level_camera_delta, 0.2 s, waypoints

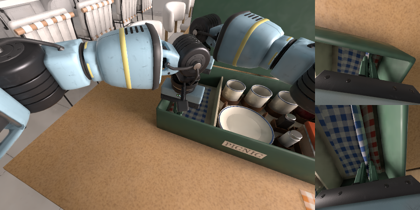R 143 350 438, 0 100 1, -92 -1 40, 10. L 69 352 275, 0 100 0, -92 0 39, 2. Base. Head 0 48. Camera 392, 0 74 67, 100 0 0

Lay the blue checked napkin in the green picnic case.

R500500500500500500512 L500500500500500500520 B500500500
